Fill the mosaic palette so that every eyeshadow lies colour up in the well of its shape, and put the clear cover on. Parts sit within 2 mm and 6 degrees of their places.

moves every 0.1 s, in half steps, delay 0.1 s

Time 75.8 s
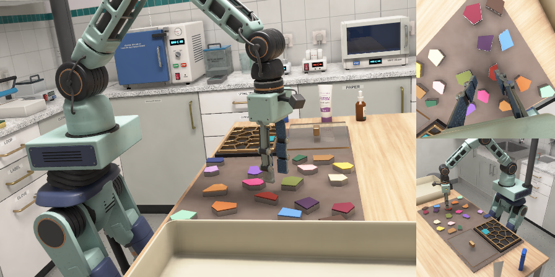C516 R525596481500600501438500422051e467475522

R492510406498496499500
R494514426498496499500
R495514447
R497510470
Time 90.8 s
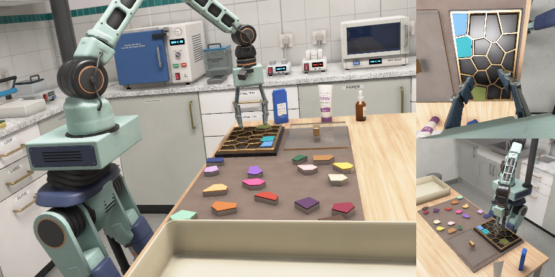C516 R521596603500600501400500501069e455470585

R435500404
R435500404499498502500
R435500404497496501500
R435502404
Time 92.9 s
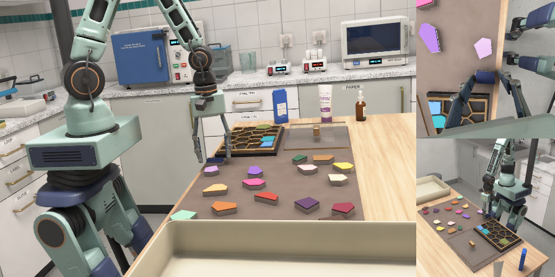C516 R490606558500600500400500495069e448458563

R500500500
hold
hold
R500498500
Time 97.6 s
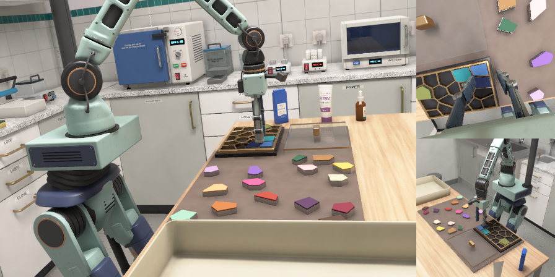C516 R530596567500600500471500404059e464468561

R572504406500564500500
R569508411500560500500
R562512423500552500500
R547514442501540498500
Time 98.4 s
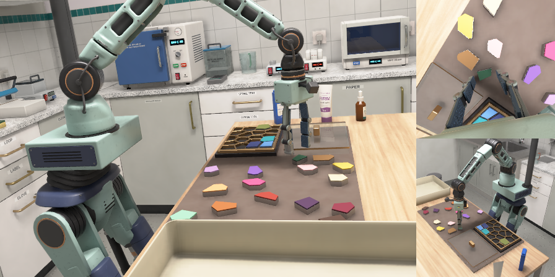C516 R549600542499600500423500437059e478480554

hold
hold
hold
R499512502
R498524503500498500500
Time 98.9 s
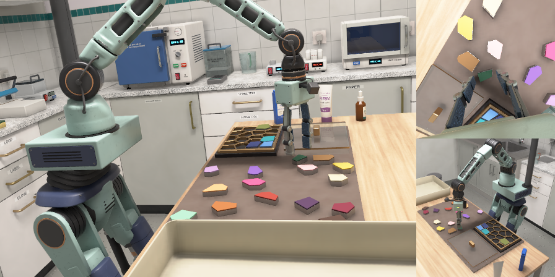C516 R550600542500600500422500437059e478481554

R499526502
R500520500
R500514500
R500508500500500500482
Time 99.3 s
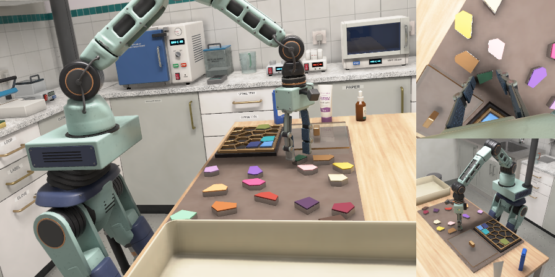C516 R549605542500600500423500436060e480483554

hold
hold
hold
hold
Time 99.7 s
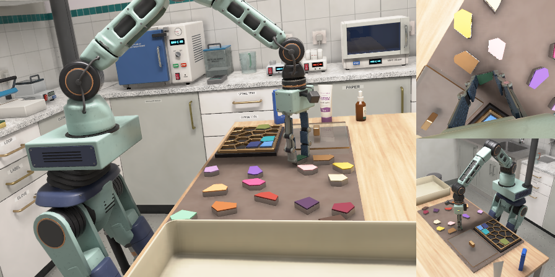C516 R549606542500600500423500436044e480483554

R500480500
R501462503500500500497
R499454516500496500500
R499458532500492500500
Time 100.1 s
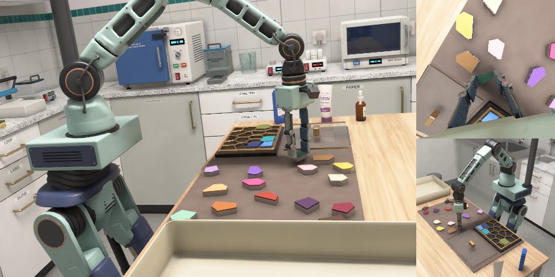C516 R549601542500600500423500436044e477480555

R498468557500488500500
R496480580500482500500
R495490603500476500500
R495494619500474500500
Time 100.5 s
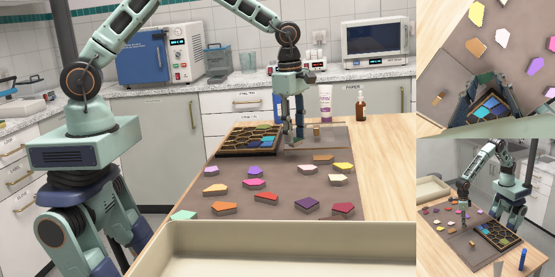C516 R549595556500600500431500428044e474477561

R494498623500474500500
R494500623500474500500
R495502619500474500500
R495500622502472501500
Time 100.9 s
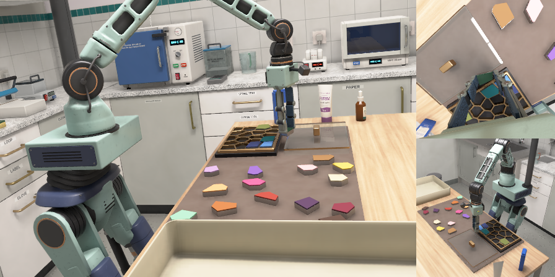C516 R548594582500600500446500416044e473479572

R495502622502472501500
R497504620501474498500
R496508606501478498500
R494508593503480499500
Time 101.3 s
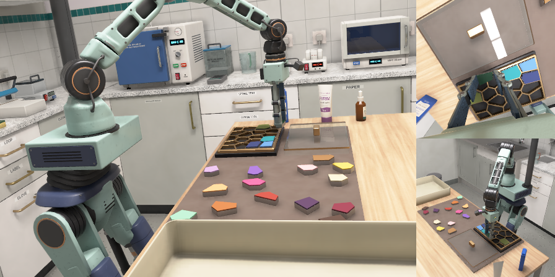C516 R547595608500600500464500407044e474485582

R496510571502484501500
R499510551500488500500
R500508531
R499506513501496498500
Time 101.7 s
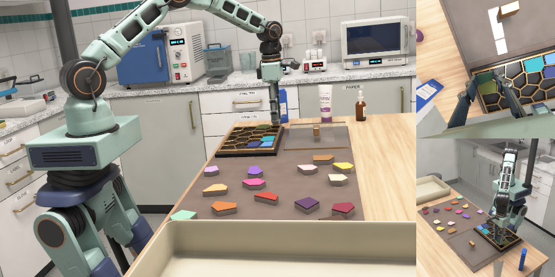C516 R546597622500600500475500403044e475490587

R500502504
hold
hold
hold
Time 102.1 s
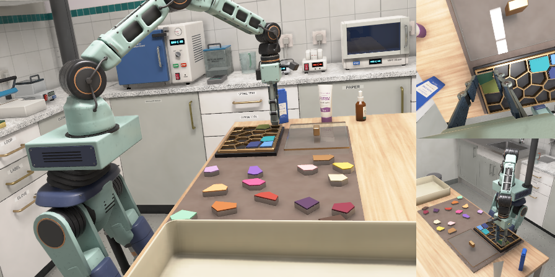C516 R546598623500600500476500403044e474490587

R501510498500502500500
R501520498
R501524498
R501520498
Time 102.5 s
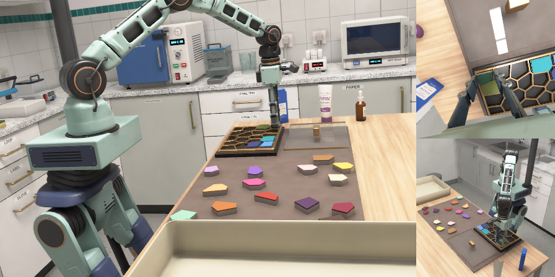C516 R546601623500600500475500403044e475491588

R500512500
R501508498500500500507
hold
R500500500
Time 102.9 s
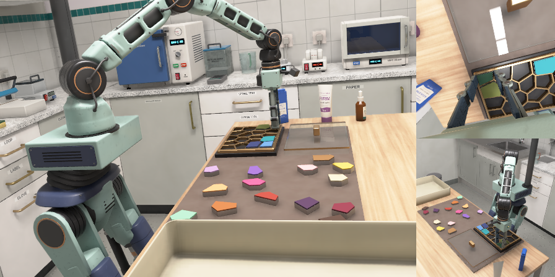C516 R546603623500600500475500403051e476492588

R499498502
hold
hold
hold
R500488500
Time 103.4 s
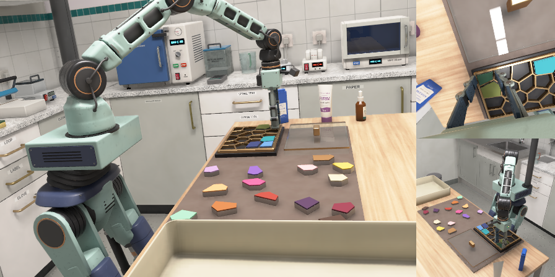C516 R546603623500600500475500403051e476492588

R499478497
R502474485500506500500
R506478468500512500506
R511484441500520500500
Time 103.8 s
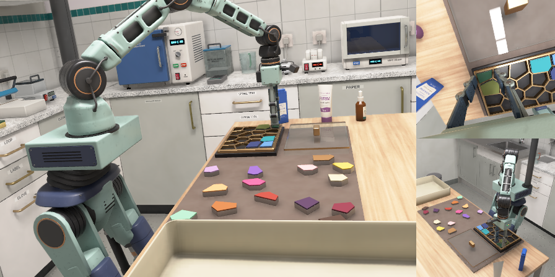C516 R546598621500600500472500404051e474489586

R512490416500526500500
R516494395500534500500
R517496381500538500500
R518498375501540503500
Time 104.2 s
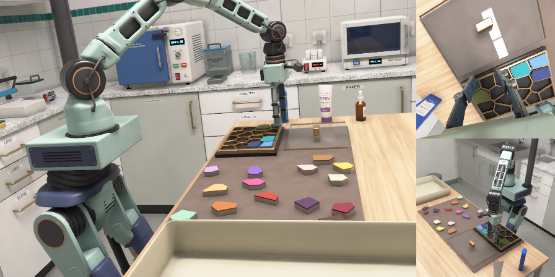C516 R549596602501600500452501412057e475484577

R517500377501540503500
R519500378500542500500
R518500375498542499500e510498464
R519500378500540500500
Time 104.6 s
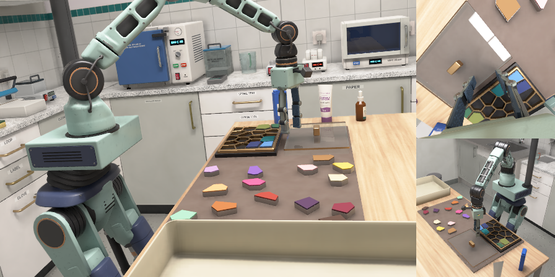C516 R553596575500600501427501431057e477482567

R518502379499540502500
R518500375499540502500
R518500375498540499500
R519500378498540499500
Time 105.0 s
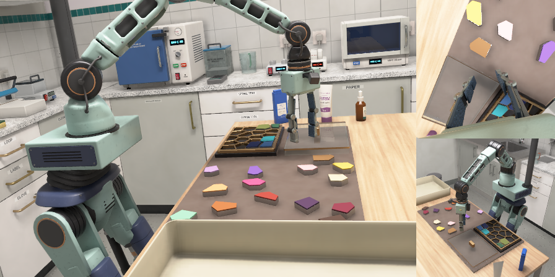C516 R557596548500600501410500456057e481485557

R519500378500540500500
R517502377500540500500
R517506377498540499500
R516510390498536499500
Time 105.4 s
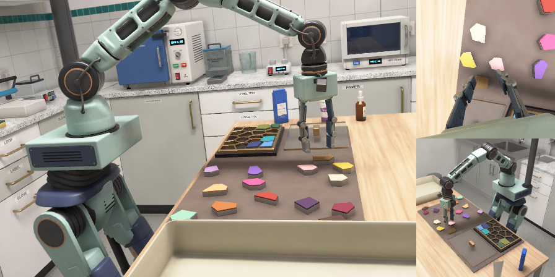C516 R561596521500600500401500485057e486491546

R514512405500532500500
R511512429500524500500
R507512450498516499500
R506510471498510499500
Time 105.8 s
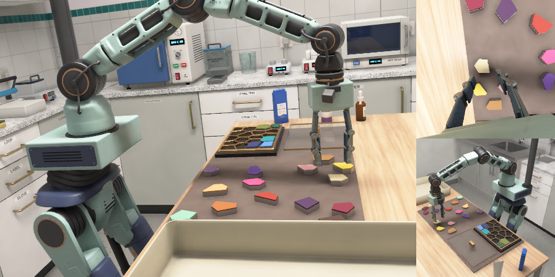C516 R564599503499600501400499507057e489499537

R504506486
R501502494
hold
hold
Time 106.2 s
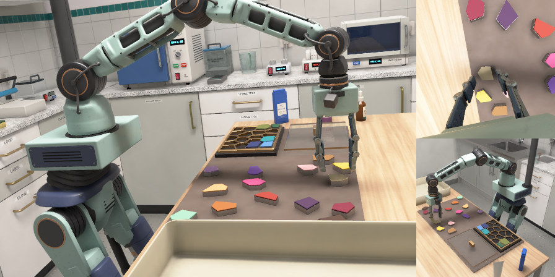C516 R564600500500600500400500510057e490500536

hold
R502514501
R503526502
R503528502
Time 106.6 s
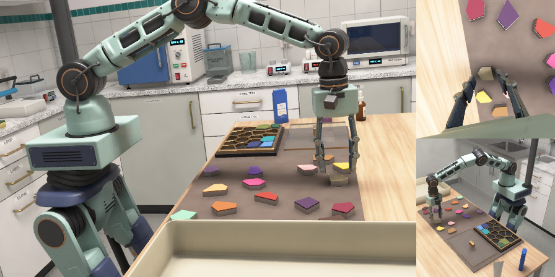C516 R564603500500600500400500510057e490502535

R502520501
R500514500
R500510500500500500481
hold
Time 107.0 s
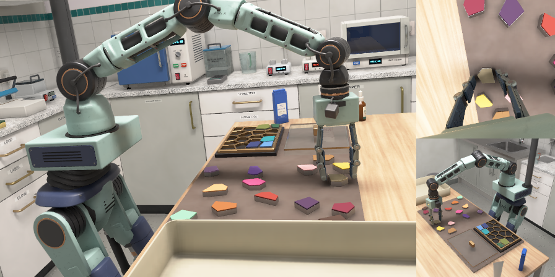C516 R565606500499600500400499510057e491504535

R500498500
hold
hold
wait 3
R500480500
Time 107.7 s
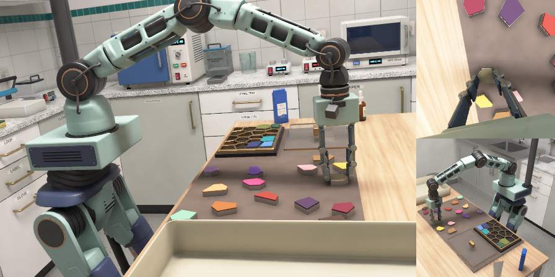C516 R565606500500600500400500510041e491504535

R501462503500498500500
R496454514500490500500
R494458529500478500500
R488468554500458500500
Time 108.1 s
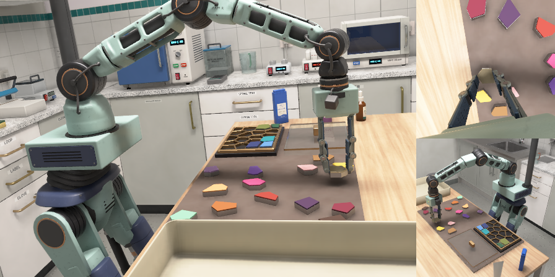C516 R564599502500600500400500505041e489498537

R483480577500442500500
R480490598500428500500
R478494608500418500500
R476498612499414502500
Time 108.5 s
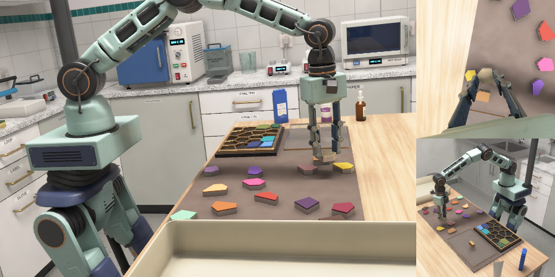C516 R561595520501600500409501459041e483487545

R475500614499414502500
R476500612500416500500
R475498614502414501500
R475498614501412503500
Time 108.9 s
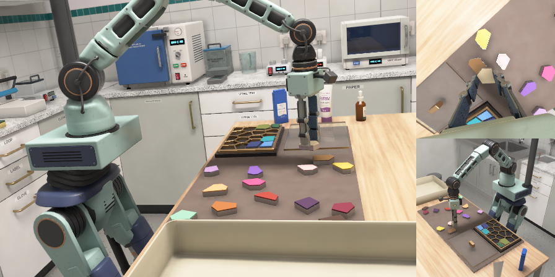C516 R555595544501600500452500412041e478480553

R476500612500414500500
R475502614500414500500
R475500614502414501500
R478500611502416501500
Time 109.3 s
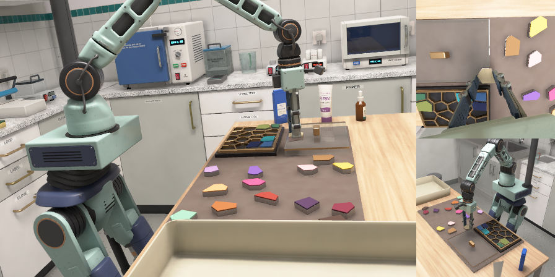C516 R550595569500600500515500401041e475478558

R476500612500416500500
R476502612500416500500
R476504612500416500500
R479506600500424500500
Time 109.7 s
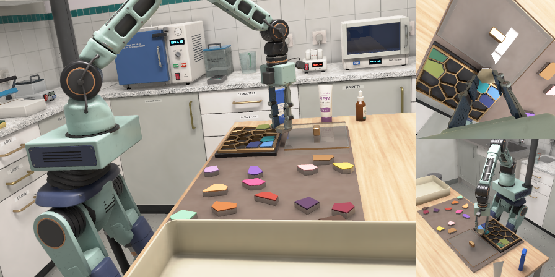C516 R545595593500600500571500430041e475479565

R480510586502434501500
R486510564502450501500
R491510546500466500500
R494508529500478500500
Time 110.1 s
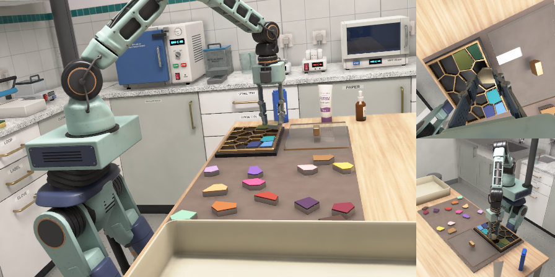C516 R541597610499600500595501468041e477483570

R498504515501488498500
hold
hold
R500500500
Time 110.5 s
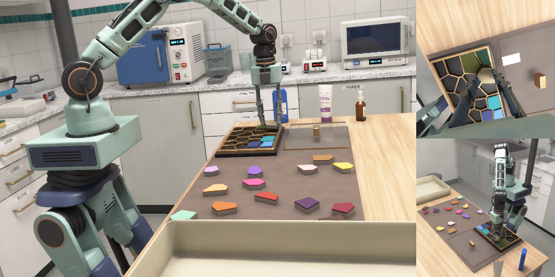C516 R540598613500600500597500475041e477483570

hold
R500502500
R499512497
R499522497
R499524497
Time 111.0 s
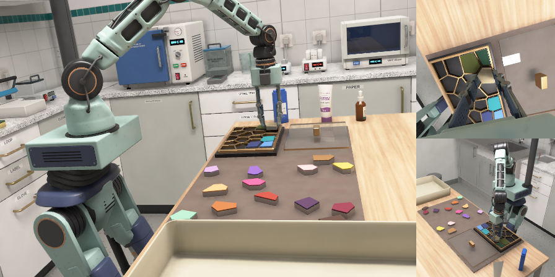C516 R540600612500600500597500475041e478484570

R500518500e504508509
R500512500e501504510
R500506500500500500508
hold
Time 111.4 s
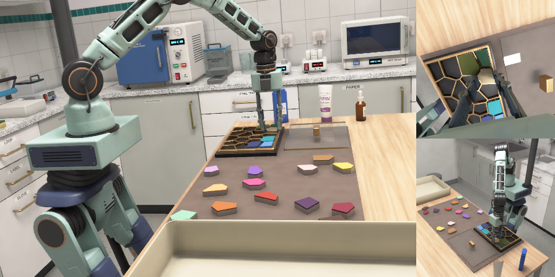C516 R540603612500600500597500475042e478485572

hold
hold
R500498500
hold
hold
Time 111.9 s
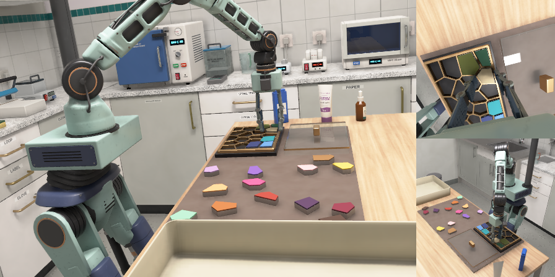C516 R540603612500600500597500475049e478485572

hold
R500488500
R502478497
R507474485500502500500
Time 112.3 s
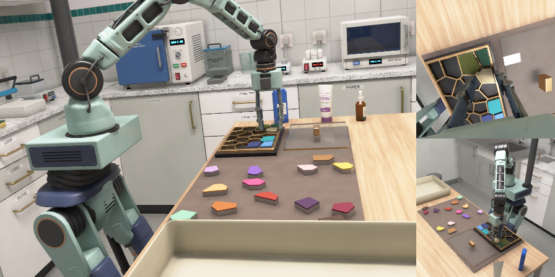C516 R540600612500600500597500475049e477484571

R512478470499504502521
R519482443499508502500
R526488420500512500500
R536494395500514500500
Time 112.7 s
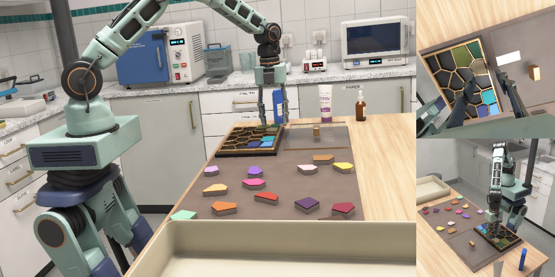C516 R544596601500600500595500470068e477482565

R540498386500516500500
R542500378500518500500
R540500381500516500500
R541500380500516500500
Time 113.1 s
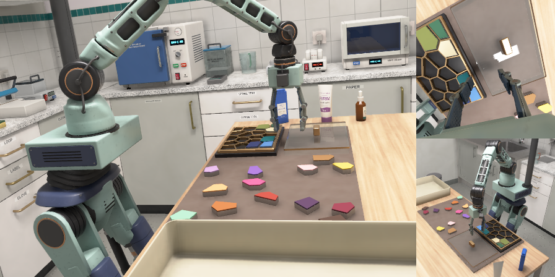C516 R553596575499600500591501458070e480483554

R540500381500516500500
R541500380498516499500
R542502378498516499500
R543502381498516499500
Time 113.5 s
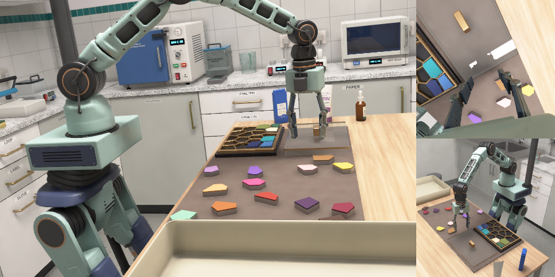C516 R562596550499600500585501448070e483488543

R541504384498516499500
R536510393500516500500
R532514407500514500500
R524514430498510499500
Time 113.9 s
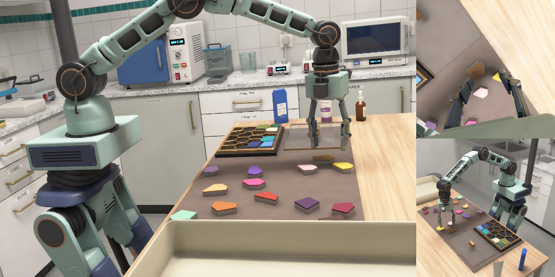C516 R570598526499600501579501438070e488498533

R518512452498506499500
R511508471498504499500
R505506484
hold
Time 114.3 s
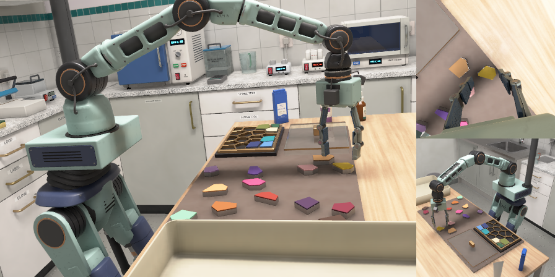C516 R572600519499600500577501436070e490503530

hold
hold
R502512501
R503524502
R502528501
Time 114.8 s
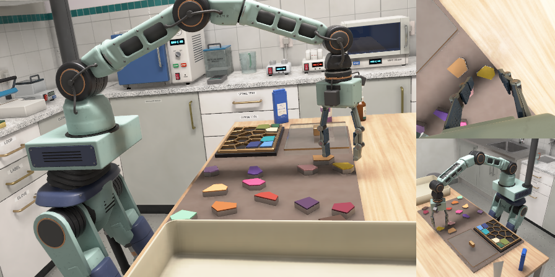C516 R572602519499600500577500436070e490504530

R502520501
R500514500
R500508500500498500481
R500504500
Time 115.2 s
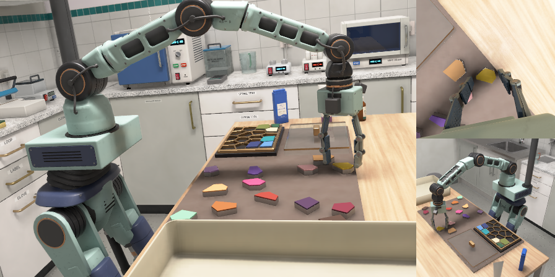C516 R573606519499600500577500436070e491506530

hold
hold
hold
R500480500
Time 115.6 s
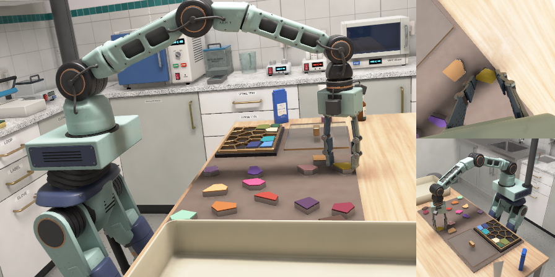C516 R573606519499600500577500436054e491506530

R499462502500502500497
R494454513
R488458528500502500500
R476468551500504500500
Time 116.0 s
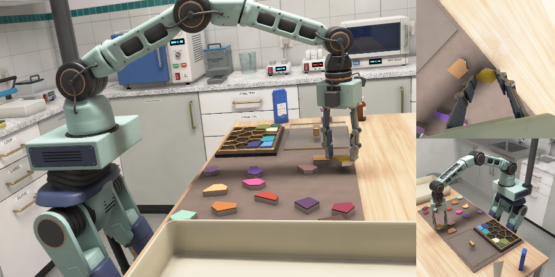C516 R572599521499600500576500436053e489500531

R466480571500506500500
R459490590500506500500
R454494601502508501500
R450498608502508501500
